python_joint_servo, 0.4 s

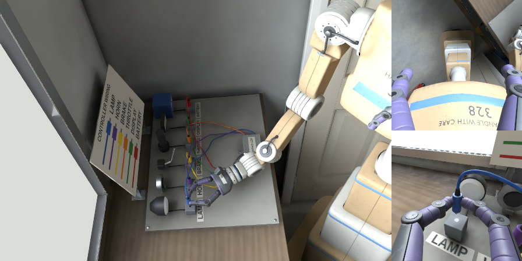R joints 3 6 8 52 17 22 107, 468 -483 949, 89 -43 -17, -44 -90 -3, 9, tips 0 -12 146, 0 13 146. L joints 161 -12 -117 81 -49 74 -75, 284 -3 1446, 0 0 -100, 0 -100 0, 126, tips 0 75 146, 0 -74 147. Torso joints 737. Base. Camera 851 -1 2090, -42 -45 -79, -63 77 -10
right.servo_j([0.051, 0.104, 0.141, 0.901, 0.304, 0.381, 1.868])
right.gripper.move(0.009)
right.move_thumb(0.000, -0.012, 0.146)
right.move_index(0.000, 0.013, 0.146)
left.servo_j([2.804, -0.208, -2.048, 1.420, -0.847, 1.293, -1.304])
left.gripper.move(0.126)
left.move_thumb(0.000, 0.075, 0.146)
left.move_index(0.000, -0.074, 0.147)
torso.move(0.737)
base.move(0.000, 0.000, 0.000)

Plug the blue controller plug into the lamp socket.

right.servo_j([0.106, 0.099, 0.148, 0.766, 0.315, 0.469, 1.847])
right.gripper.move(0.000)
right.move_thumb(0.000, -0.004, 0.142)
right.move_index(0.000, 0.001, 0.141)
